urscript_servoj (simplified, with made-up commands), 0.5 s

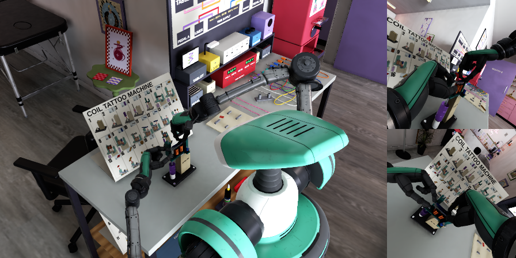R joints -32 133 48 126 81 -52 68, 465 -119 1081, 4 1 -100, 98 19 4, 2, tips 14 35 125, 17 59 126, 6 44 72, -10 41 65, -21 41 57. L joints 27 29 -34 105 121 -29 -17, 465 -53 1055, -18 -97 -15, -84 23 -49, 1, tips 15 -35 125, 16 -59 125, 7 -44 74, -10 -40 66, -22 -39 60. Torso joints 274. Base. Camera -223 566 1950, 51 -56 -65, -74 -67 0
right: servoj([-0.5538, 2.3180, 0.8383, 2.1931, 1.4117, -0.9132, 1.1926])
right: rq_move(251)
right: set_thumb([0.014, 0.035, 0.125])
right: set_index([0.017, 0.059, 0.126])
right: set_middle([0.006, 0.044, 0.072])
right: set_ring([-0.010, 0.041, 0.065])
right: set_little([-0.021, 0.041, 0.057])
left: servoj([0.4709, 0.5106, -0.6008, 1.8342, 2.1166, -0.5144, -0.2983])
left: rq_move(252)
left: set_thumb([0.015, -0.035, 0.125])
left: set_index([0.016, -0.059, 0.125])
left: set_middle([0.007, -0.044, 0.074])
left: set_ring([-0.010, -0.040, 0.066])
left: set_little([-0.022, -0.039, 0.060])
set_torso([0.274])
set_base([0.000, 0.000, 0.0000])

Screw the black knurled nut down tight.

right: rq_move(235)
right: set_thumb([0.010, 0.032, 0.125])
right: set_index([0.021, 0.063, 0.126])
right: set_middle([0.006, 0.044, 0.071])
right: set_ring([-0.010, 0.041, 0.064])
left: set_little([-0.021, -0.039, 0.059])
set_base([0.000, 0.000, -0.0002])
